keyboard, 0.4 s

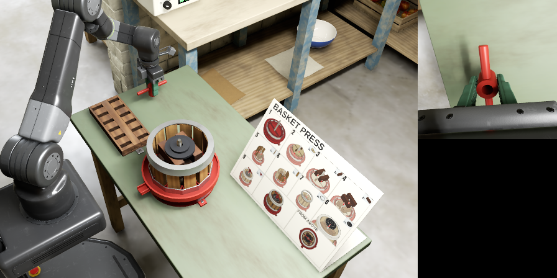R -196 1154 1268, -1 100 0, 58 0 -81, 32. Base. Camera 1210, 1 75 66, 100 -1 0

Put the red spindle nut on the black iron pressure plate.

> d17 r83 s51 q16 x31
